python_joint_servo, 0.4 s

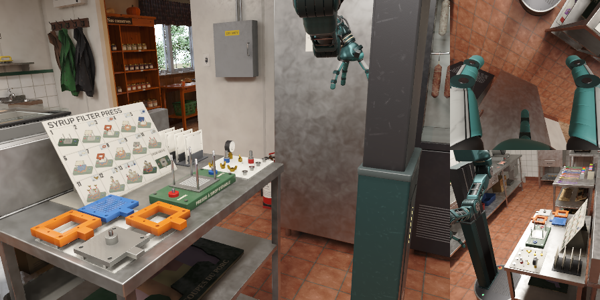R joints 78 64 49 -44 -115 -97, 132 -564 284, 0 0 -100, 100 0 0, 148, tips 0 -84 153, 73 42 153, -73 42 153. Torso joints 815. Base. Camera -230 902 435, 53 -80 -27, -84 -54 -4
arm.servo_j([1.356, 1.122, 0.853, -0.768, -2.012, -1.685])
arm.gripper.move(0.148)
arm.move_thumb(0.000, -0.084, 0.153)
arm.move_index(0.073, 0.042, 0.153)
arm.move_middle(-0.073, 0.042, 0.153)
torso.move(0.815)
base.move(0.000, 0.000, 0.000)

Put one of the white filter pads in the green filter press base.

arm.servo_j([1.349, 1.110, 0.857, -0.717, -2.006, -1.663])
base.move(0.000, 0.000, -0.001)
